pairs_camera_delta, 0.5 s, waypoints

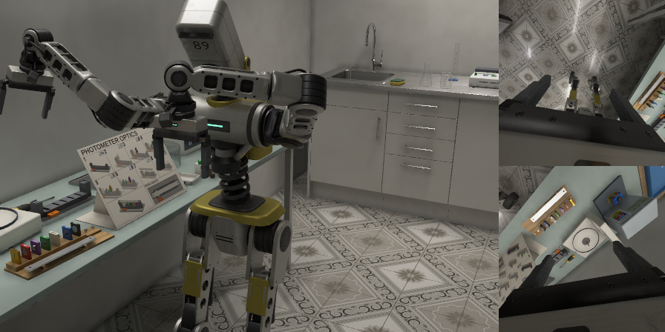R -627 -151 1618, -33 87 36, -79 -5 -61, 110. L -150 5 1311, 0 95 32, -89 -15 44, 110. Base. Camera 1639, 0 -95 -32

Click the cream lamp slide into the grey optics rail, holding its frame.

R: position x=-5 y=+49 z=+62 rotation rx=-11.0 ry=+32.1 rz=+3.5 | L: position x=+0 y=+0 z=+0 | base forward=+0 left=+0 turn_left=+0.0
